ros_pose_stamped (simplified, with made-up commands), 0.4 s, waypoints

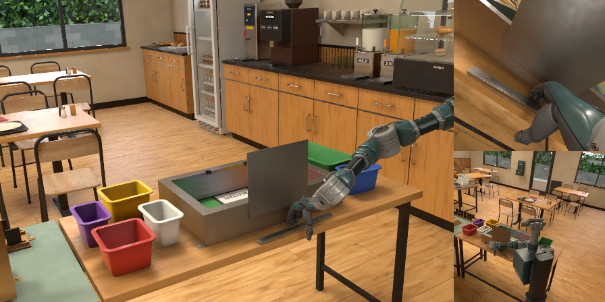R 677 40 12, 12 -7 -99, 59 -80 13, 80, tips 15 -1 124, 21 94 125, 4 95 125, -12 95 122, -27 95 107. Base. Camera 777 1474 756, 9 -95 -31, -100 -8 -4
pose: {position: {x: 0.6766, y: 0.0398, z: 0.0124}, orientation: {x: 0.946, y: 0.315, z: 0.045, w: 0.054}}
gripper: {position: 0.0803}
thumb: {thumb_x: 0.0152, thumb_y: -0.0007, thumb_z: 0.1245}
index: {index_x: 0.0210, index_y: 0.0944, index_z: 0.1253}
middle: {middle_x: 0.0041, middle_y: 0.0949, middle_z: 0.1252}
ring: {ring_x: -0.0124, ring_y: 0.0953, ring_z: 0.1216}
little: {little_x: -0.0273, little_y: 0.0951, little_z: 0.1066}
base: {forward: 0.0000, left: 0.0000, turn_left: 0.000}

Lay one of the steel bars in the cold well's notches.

pose: {position: {x: 0.6857, y: 0.0276, z: 0.0170}, orientation: {x: 0.948, y: 0.317, z: 0.031, w: 0.017}}
gripper: {position: 0.0617}
thumb: {thumb_x: 0.0153, thumb_y: 0.0093, thumb_z: 0.1245}
index: {index_x: 0.0209, index_y: 0.0842, index_z: 0.1253}
middle: {middle_x: 0.0041, middle_y: 0.0846, middle_z: 0.1252}
ring: {ring_x: -0.0124, ring_y: 0.0850, ring_z: 0.1216}
little: {little_x: -0.0273, little_y: 0.0833, little_z: 0.1092}
